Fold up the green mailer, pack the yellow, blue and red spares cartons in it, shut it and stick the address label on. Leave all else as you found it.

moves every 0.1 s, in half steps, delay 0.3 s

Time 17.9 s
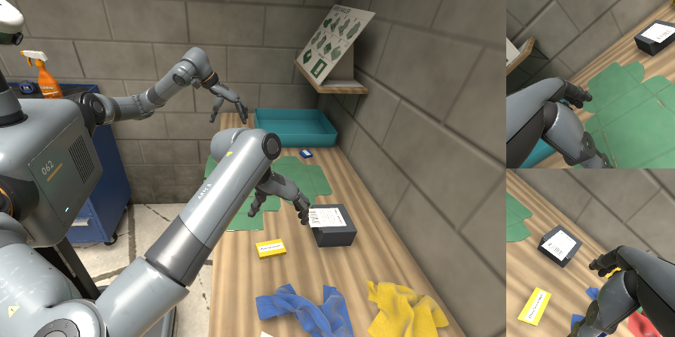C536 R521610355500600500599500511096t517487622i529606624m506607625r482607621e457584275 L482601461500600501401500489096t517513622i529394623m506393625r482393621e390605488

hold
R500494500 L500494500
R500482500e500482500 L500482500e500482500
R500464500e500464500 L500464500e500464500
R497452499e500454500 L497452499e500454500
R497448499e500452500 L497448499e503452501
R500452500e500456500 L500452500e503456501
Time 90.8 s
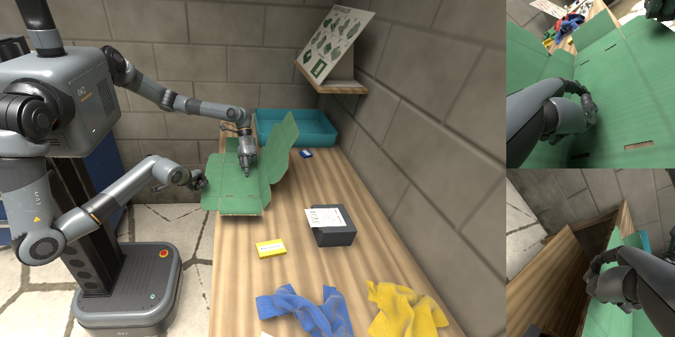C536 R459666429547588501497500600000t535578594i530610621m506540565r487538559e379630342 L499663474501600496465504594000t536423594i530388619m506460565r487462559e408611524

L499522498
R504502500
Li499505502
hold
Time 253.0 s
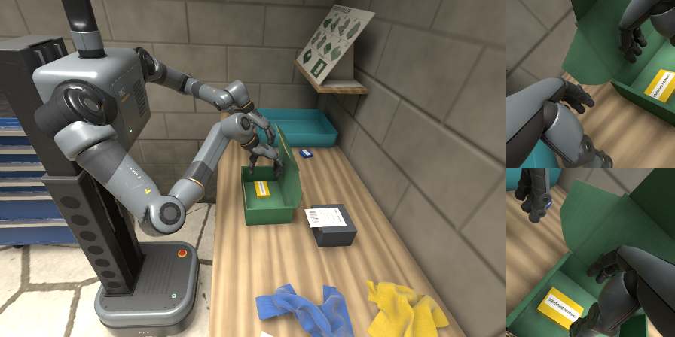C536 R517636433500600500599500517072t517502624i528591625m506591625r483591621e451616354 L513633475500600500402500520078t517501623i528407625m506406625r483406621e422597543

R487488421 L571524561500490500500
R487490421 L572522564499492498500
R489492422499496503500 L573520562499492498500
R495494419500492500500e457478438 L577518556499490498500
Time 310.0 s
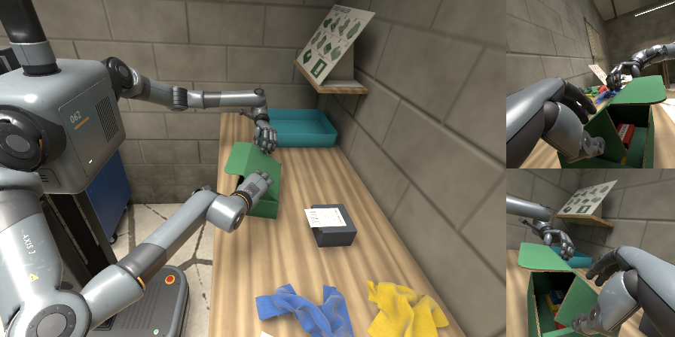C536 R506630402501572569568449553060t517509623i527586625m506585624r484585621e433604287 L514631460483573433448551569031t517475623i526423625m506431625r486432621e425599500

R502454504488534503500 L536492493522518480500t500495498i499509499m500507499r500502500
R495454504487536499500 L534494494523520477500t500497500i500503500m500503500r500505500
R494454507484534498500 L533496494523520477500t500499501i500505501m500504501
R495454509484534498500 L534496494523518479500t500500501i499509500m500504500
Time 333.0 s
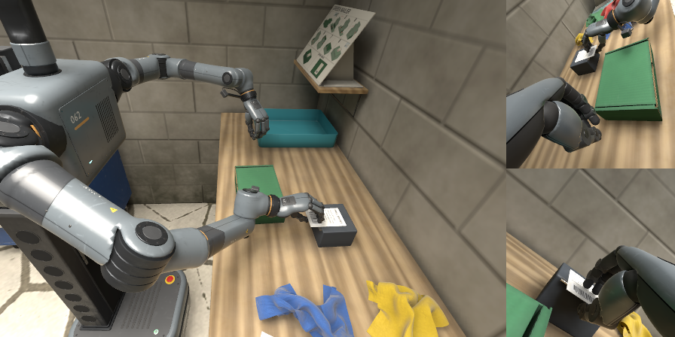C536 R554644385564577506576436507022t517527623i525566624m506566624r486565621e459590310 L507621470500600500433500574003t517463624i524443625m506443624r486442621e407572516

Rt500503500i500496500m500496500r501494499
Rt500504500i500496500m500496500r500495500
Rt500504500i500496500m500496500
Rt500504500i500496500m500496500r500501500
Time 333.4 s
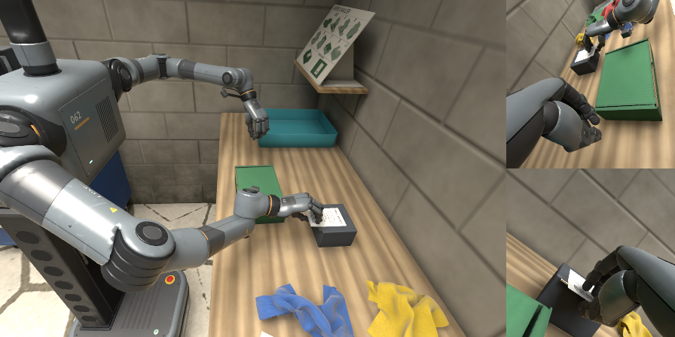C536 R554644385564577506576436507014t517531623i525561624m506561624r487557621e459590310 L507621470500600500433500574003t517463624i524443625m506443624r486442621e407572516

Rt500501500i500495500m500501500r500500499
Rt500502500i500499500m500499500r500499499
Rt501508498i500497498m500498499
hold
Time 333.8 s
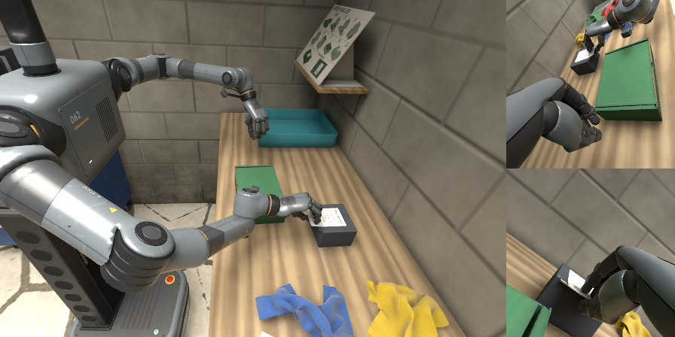C536 R554643385564577506576436507008t517533624i524557625m506558625r487554622e459590310 L507621470500600500433500574003t517463624i524443625m506443624r486442621e407572516

Rt501509498i500496499m500497499
Rt501506498m500496498
Rm500496499
hold
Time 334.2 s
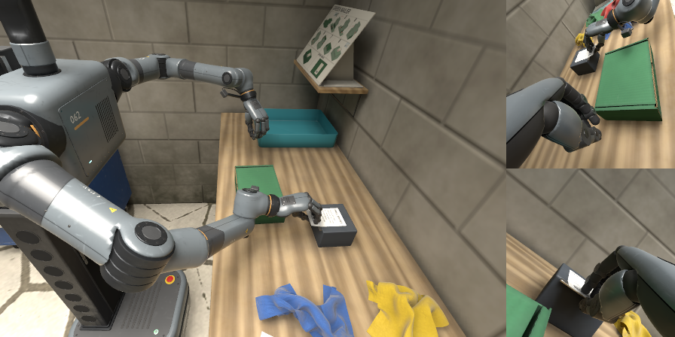C536 R554643385564576506576435507005t516535623i524555624m506557625r487553621e459590310 L507621470500600500433500574003t517463624i524443625m506443624r486442621e407572516

Rt501506498i500496498r500498499
Rt501507498i500495498m500496498
Rt501508498
Rt501509498i500494498
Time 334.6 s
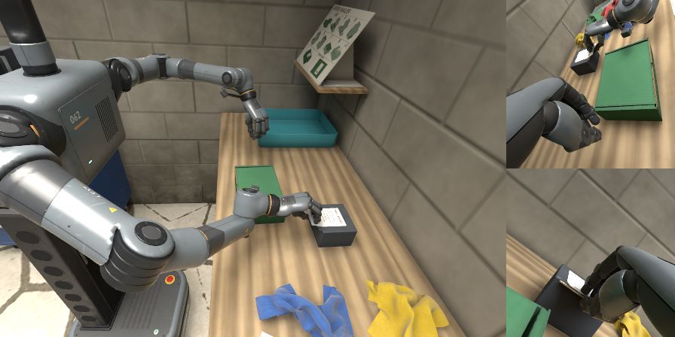C536 R554643385564576506576435507003t517536623i524555625m506557625r487553621e459590310 L507621470500600500433500574003t517463624i524443625m506443624r486442621e407572516

Rt501510497m500495498
R500502500t501510497i499493498
R496498500t501510496i499492497m500494497r500498499
R491492500t502510496
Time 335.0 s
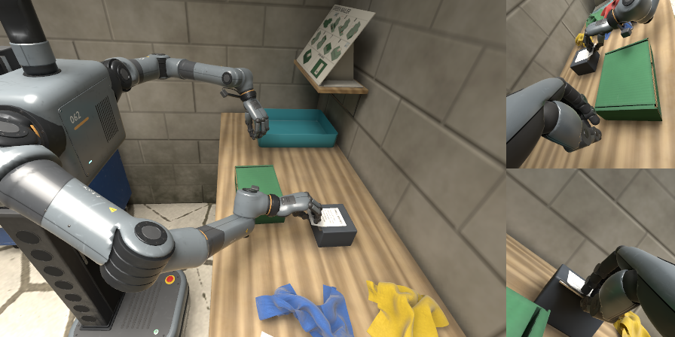C536 R554643385565576506576435507002t517537623i524555624m506557625r487553620e459590310 L507621470500600500433500574003t517463624i524443625m506443624r486442621e407572516

R487486499t502511496i499490496m500494497r500497499
R479474498t502511496
R481462497t501512496i499490496r500499500
R486452498t502513495e500476480
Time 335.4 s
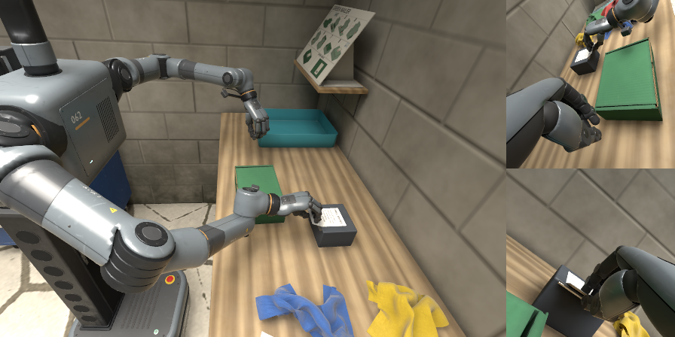C536 R554642385564576506576435507000t517540622i524555624m506555624r487553620e459589309 L507621470500600500433500574003t517463624i524443625m506443624r486442621e407572516

R487446499e502468479
R484444498t502514495i499490496m500495498r500499500e501466478
R481442497t502515494i499489495
R481440497t502516494m500494498
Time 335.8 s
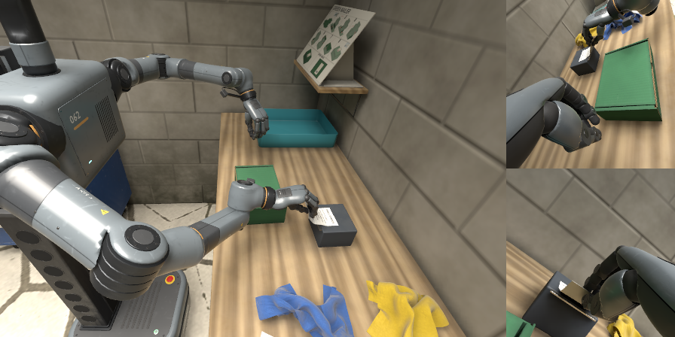C536 R550634385564577506576436507000t517541622i524552624m506554623r487551620e459586305 L507621470500600500433500574003t517463624i524443625m506443624r486442621e407571516

R481440497t503517493i499488494m500493497r500499500
R486454498t503519492i499487494
R494480501
hold
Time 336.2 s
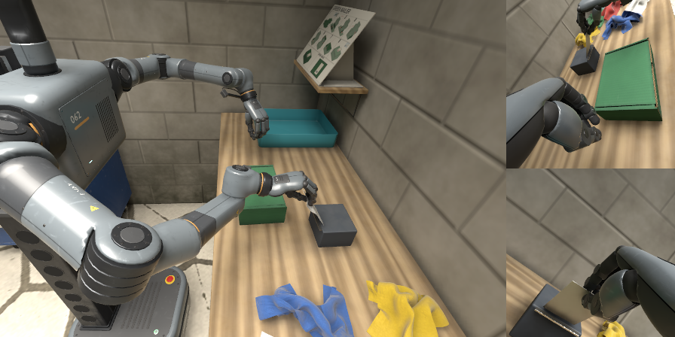C536 R546623384564577506576436507000t516541622i524552624m506554624r487550620e459580300 L507621470500600500433500574003t517463624i524443625m506443624r486442621e407572516

R500500500
hold
hold
hold
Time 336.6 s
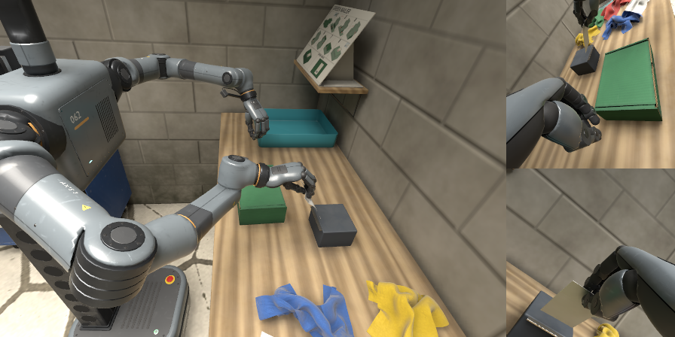C536 R544615384564577506576436507000t516541622i524552624m506553624r487550620e458577298 L507621470500600500433500574003t517463624i524443625m506443624r486442621e407572516

R499500498 L497498499
hold
hold
hold
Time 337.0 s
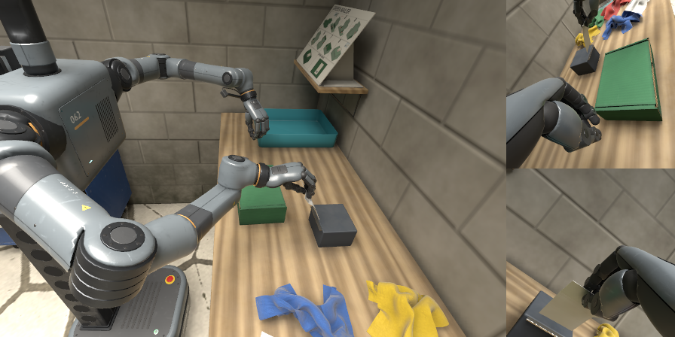C536 R544615384564577506576436507000t516541622i524552624m506553624r487550620e458577298 L507621470500600500433500574003t517463624i524443625m506443624r486442621e407572516

R468504532501500497500e506506513 L510504474501512502500
R436506563500498496500e514514531 L519510450502522505500
R425508577499498494500e516522541 L524512441505526507500
R427508576499498494500m500492496r500499500 L524512441504526505500
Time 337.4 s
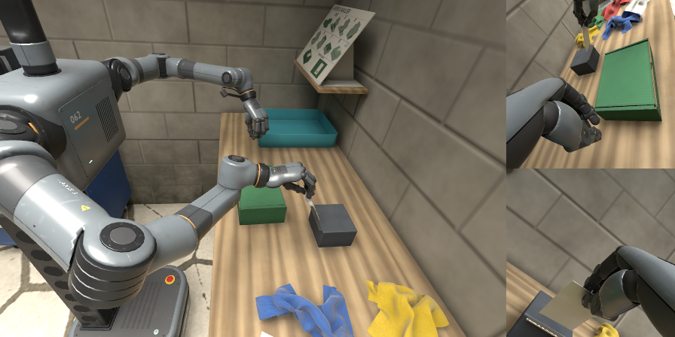C536 R543615384564576506576435507000t516541622i524552624m506553624r487550620e458577298 L507621470500600501433500575003t517463624i524443625m506443624r486442621e407571516

R426508574502498495500 L522510440504526505500
R425508573502498495500 L519508439504524505500
R424508575500496496500e510528561 L521508438504524505500
R430508570500498496500e509522560 L521510443504524505500
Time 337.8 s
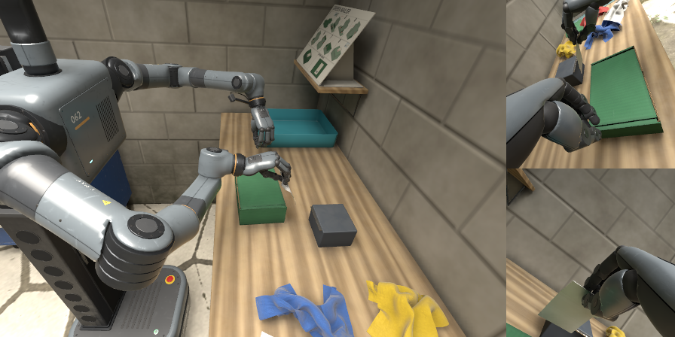C536 R527617401567573508573432508000t516541622i524552624m506553624r487549620e461582306 L512623456496600504450494586003t517463624i524443625m506443624r486442621e420579511

R460504542r500499499 L513506466503516501500
R486502513499500498500 L504502489
hold
hold
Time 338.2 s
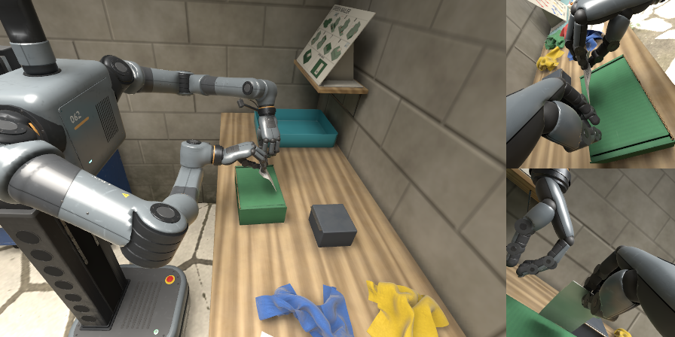C536 R512619417570571509570430509000t516541622i524552624m506553624r487549620e463589319 L516626444493599508467490594004t517463624i524443625m506443624r486442621e433583503

R515510500 L502502484
R524520500500498500500 L505506467
R511526500 L507508457
R492530497 L505508456
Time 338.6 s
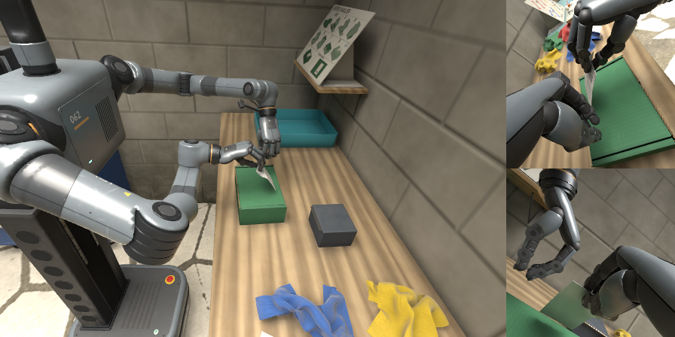C536 R511619417570570509570429509000t516541622i524552624m506553624r487548619e463590321 L516626443494599509467490594004t517463624i524443625m506443624r486442621e435584502

R479528496t503518493 L504506459500498500500
R474526496e495510498 L505506461
R475526498e496508502 L505508461500500500500
R478528499 L505512461
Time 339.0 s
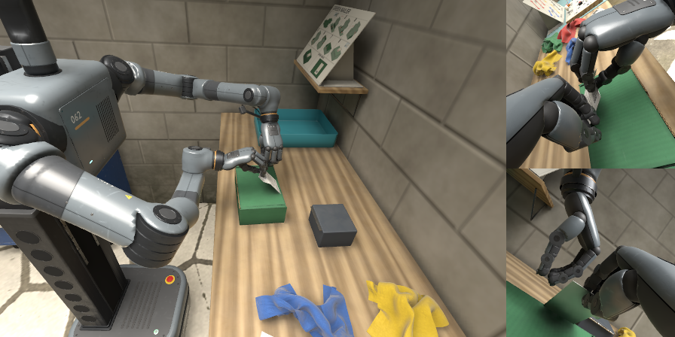C536 R513624417570571510570429510000t516541622i524552624m506553624r487548619e462592321 L518627435493599509467490594004t517463624i524443625m506443624r486442621e438586498

R481532497 L505518463
R483532497 L505522467
R486532498 L503530472
R488532499 L502534479
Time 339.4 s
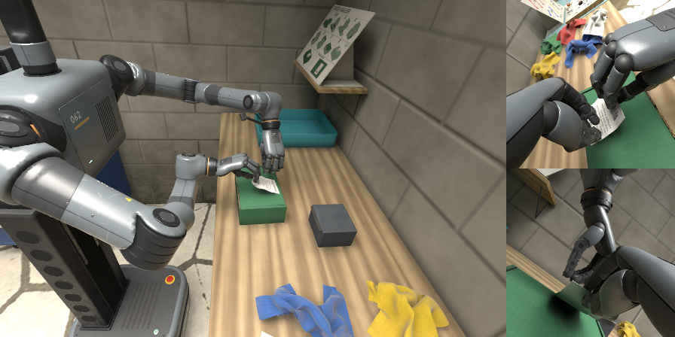C536 R507631416570570510570429510000t516541622i524552624m506553624r487548619e461594322 L519630425493599509467489594004t517463624i524443625m506443624r486442621e442587494

R494520501 L501532488
R496508502501500502500 L500530496
R498502501 L500528500
L501526502
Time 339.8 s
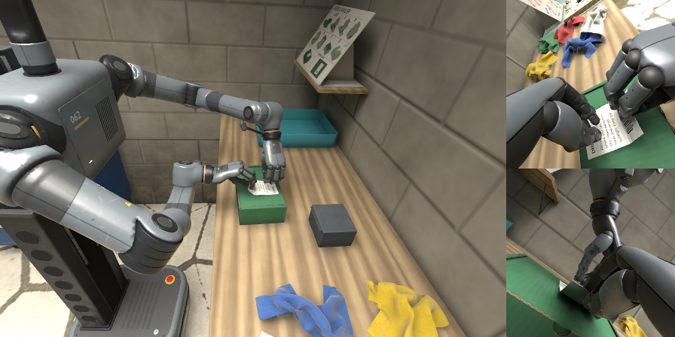C536 R505638416570570509570429510000t516541622i524552624m506553624r487548619e459598322 L519636420493599509467489594004t517463624i524443625m506443624r486442621e444591490

L498516501
hold
L499508503
Lm500499500
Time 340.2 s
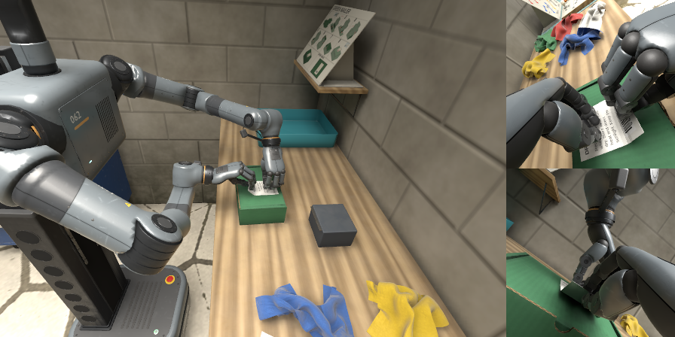C536 R505638416570571510570429509000t516541622i524552624m506553624r487548619e458599322 L520641419494599508467490594003t517463624i524444624m506444624r486442621e443593489

Rt502513495i499490496m500494497 Li500498501
Rt501505499i500497499m500498499 L499510503
Rt500499500i500501500m500501500r500501500 Li500497501
Rt500499500i500501500m500501500r500502500
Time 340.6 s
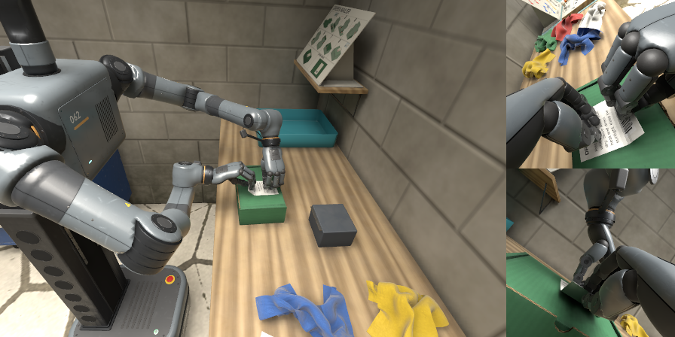C536 R504638416570571510570429509000t516541622i524552624m506553624r487549619e458599322 L520641419494599508467490594003t517463624i524444624m506443624r486442621e443593489

Rt500498500i500502500m500502500r500502500 Li500496502
Rt500498500i500502500m500503500r500503500
Rt500494500i501507500m500506500r499508500 L499510503m500500501
Rt501490500i501509500m500508500r499509500 Li500495501
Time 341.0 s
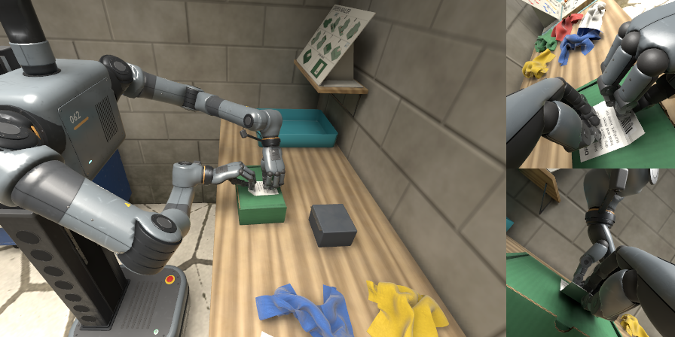C536 R504638416570571510570429509000t516539623i524554624m506555624r487550619e458599322 L520641419494599508467490594003t517463624i524444624m506443624r486442621e443593489

Rt501490500i501508501m500507501r499510501
R493500499t501492500r499508502 Lm500499501
R487500499t501495500e502498499 Li500494502
R477498497i500501500e500498500
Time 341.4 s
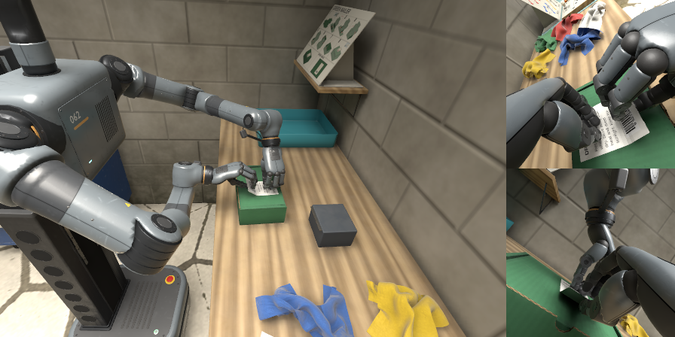C536 R504638416570571510570429509015t516530623i525561624m506562624r486559619e458599322 L520641419494599508467490594003t517463624i524445624m506444624r486442621e443593489

R471496498r500501500
R467498495 Lm500497501
R465496496t500499500
R477496497t500500501 Li500496501
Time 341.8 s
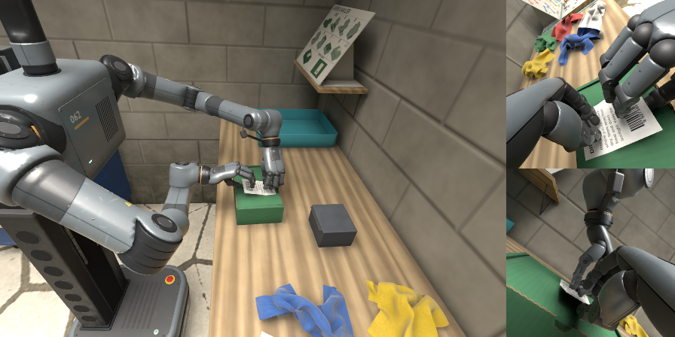C536 R501638415570571510570429509022t517526623i525564625m506564625r486565621e458599322 L520642419494599508467490594003t517463624i524443625m506444624r486442621e443593489

Rt500503501
Rt500504500 Lm500497501
hold
Lm500497502
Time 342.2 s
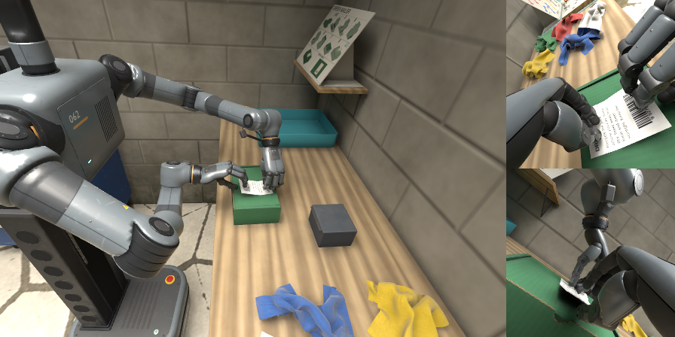C536 R496637415570571510570429509023t517525624i525565625m506565625r486565621e457600321 L519641419494599508467490594004t517463624i524442625m506443624r486442621e443593489

hold
R503502501
R505502502
hold
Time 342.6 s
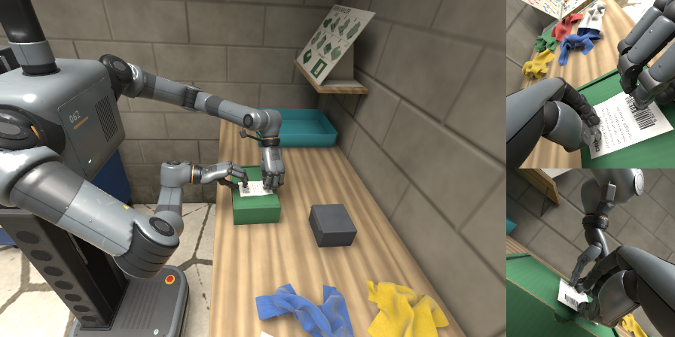C536 R496638415570571510570429509020t517528624i525565625m506565625r486565621e457600321 L519641419494599508467490594004t517463624i524443625m506443624r486442621e443593489

Li500497500
hold
Lm500496502
hold
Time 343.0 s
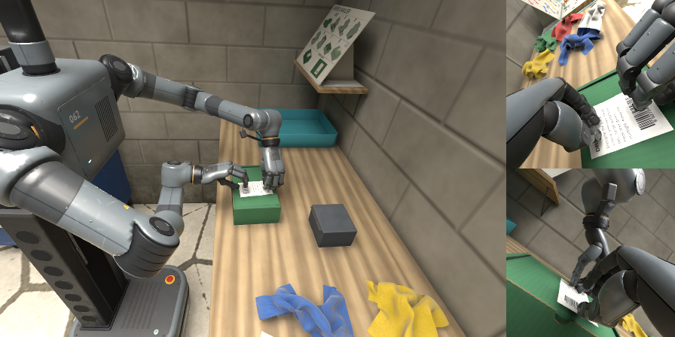C536 R496638415570571510570429509020t517528623i525565625m506565625r486565621e457600321 L519641419494599508467490594004t517463624i524443625m506444624r486442621e443593489

R503492481 L499500503
R503474448e503474448 L497484503i500499501
R513464424499498503500e501456423 L484476498i500501500
R526464421500496504500e495446415 L462480493i500503500m500501500
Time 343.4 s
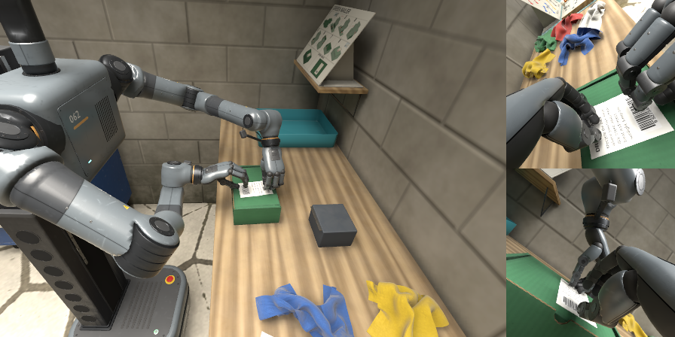C536 R496638414570571510570429509020t517528623i525565625m506565625r486565621e457600321 L519641419494599509467490594004t517463624i525441624m506444624r486442621e443593489

R538468422499494507500e488438413 L452494495500502500500m500503499
R544474426497492508500e479436413 L459508496
R549476428498492510500e473432420 L475518498
R552478425499492512500e466434428 L490526498
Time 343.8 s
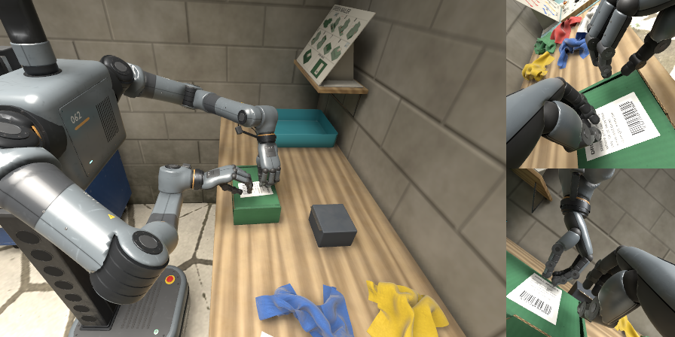C536 R500631399568573511572431511020t517528623i525565625m506565625r486565621e457592306 L514638419494599509467490594005t517463624i524442625m506441626r486442621e441592492

R552478425498492510500e461434432 L497522499
R550478425498492510500e459436442 L500512500
R538480444497494508500 L499498503
R519490474 L497482503i500499500
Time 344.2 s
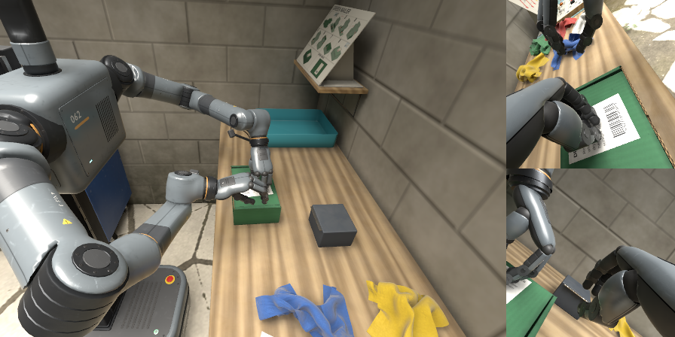C536 R511625382561578514576437517020t517528623i525565625m506565625r486565621e451577289 L510642418494599508468490594003t517463624i524443625m506444624r486442621e438594494

R505498496501500502500 L485474500
L463480496
R498500501 L454494494
L458508494
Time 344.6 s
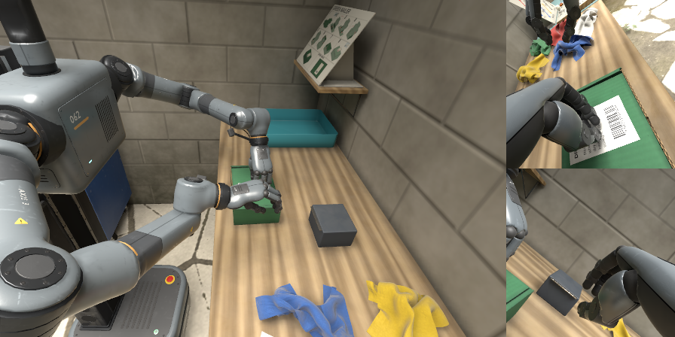C536 R517622372557581515578441521020t517528623i525565625m506565625r486565621e445567280 L509639418494599508467490594004t517463624i524443625m506443625r486442621e438593494

L474520496
L488528499
L498522501
L502510499
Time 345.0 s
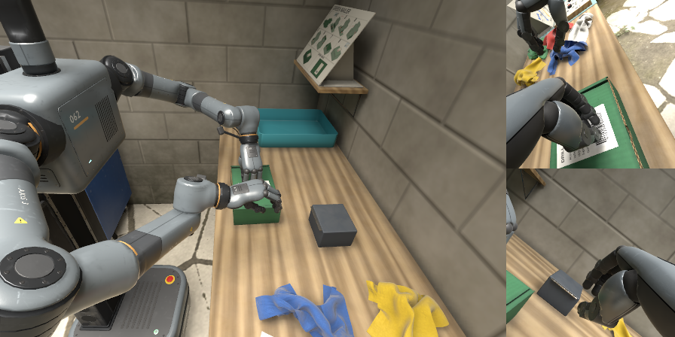C536 R517622373557581515578441520020t517528623i525565625m506565625r486565621e445567280 L500639417494599508467490594004t517463624i524443625m506443625r486442621e433593498

L501506502
hold
Lm500497501
L501490502t500505500i501494500m500492501r500496500
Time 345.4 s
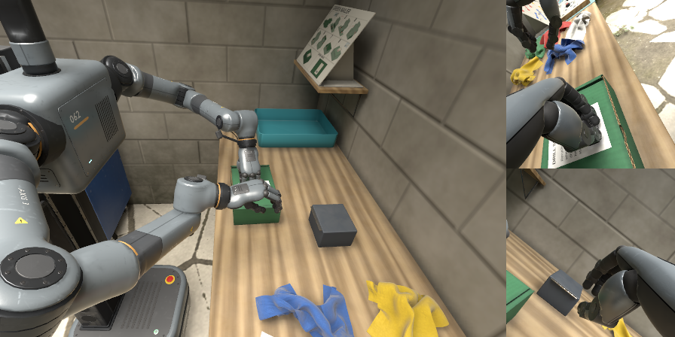C536 R517622373557581515578441520020t517528623i525565625m506565625r486565621e445567280 L499642417494599508468490594003t517463624i524443625m506445624r486442621e432595498

L499462503t500510500i501487500m500485501r499491500
L500440520t500515500i501484500m500484500r499488500
L498440549t500514500i501487500m500488500r499490500e489458529
L498448575501502502500i501494500r499491500
L497460593i500498500
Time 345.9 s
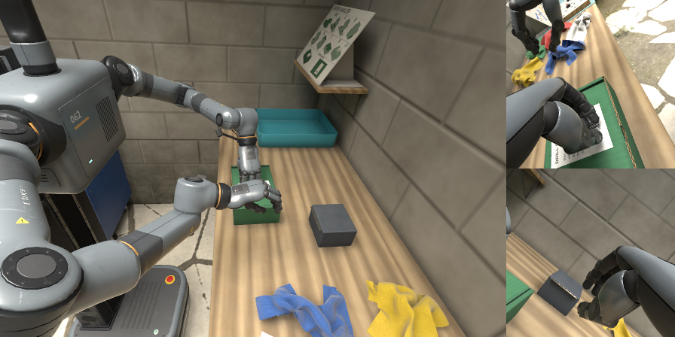C536 R517622373557581515578441520020t517528623i525565625m506565625r486565621e445567280 L500638417494599508467490594014t517468624i525437625m506437625r486438621e432593499

L499468601500500500500
L500470603
L498470604
L497470602
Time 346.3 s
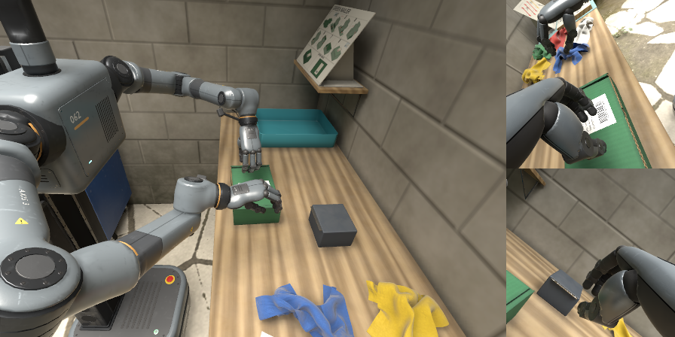C536 R517622373557581515578441520020t517528623i525565625m506565625r486565621e445567280 L499627432493599509468490594039t517481624i526425625m506425625r485426621e427584506

L500476579
L501490537
hold
hold
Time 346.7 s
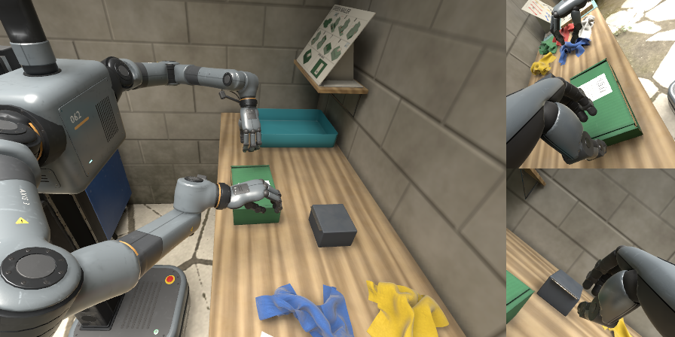C536 R517622373557581515578441520020t517528623i525565625m506565625r486565621e445567280 L499621455494599508468490594040t517481624i526425625m506425625r485425621e417576513

L499500498
hold
hold
R498500501
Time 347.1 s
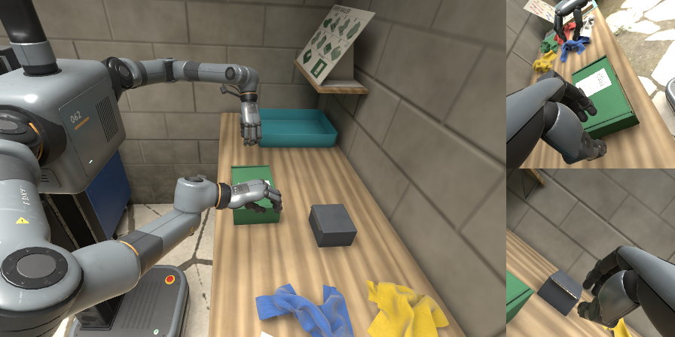C536 R517622373557581515578441520020t517528623i525565625m506565625r486565621e445567280 L499619460493599508468490594040t517482624i526425625m506425625r485425621e415574514

R498500501 L500500500
hold
hold
R509508540497500508500
R520518579494498516500e560514561
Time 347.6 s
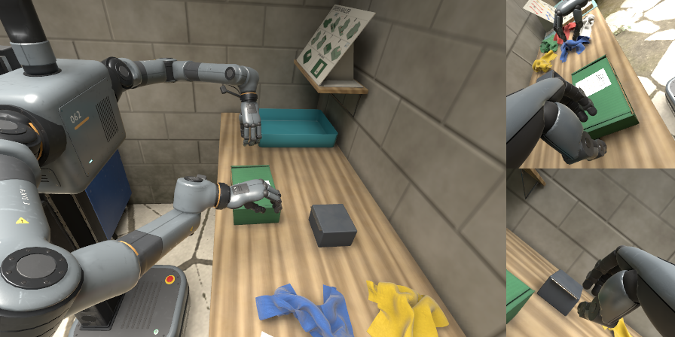C536 R517622373557581515578441520020t517528623i525565625m506565625r486565621e445567280 L499619460493599509468490594040t517482624i526425625m506425625r485425621e415574514

R525524596494500520500e570508579 L502502504
R525524596494500520500e563506584
R523522592494500520500e553510586
R522520589496500519500e545508587
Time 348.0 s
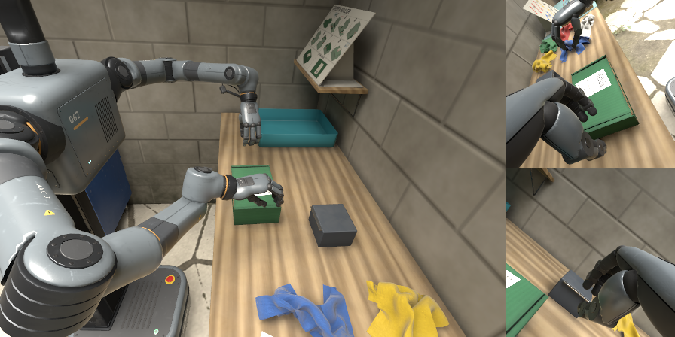C536 R520625383550585513583448522020t517528623i525565625m506565625r486565621e451569287 L499619460493599509468490594040t517482624i526425625m506425625r485425621e415574514

R521522587496500519500e538508590
R520526581496500515500e529510586
R513534553498500510500e516516561
R505540522e504520529
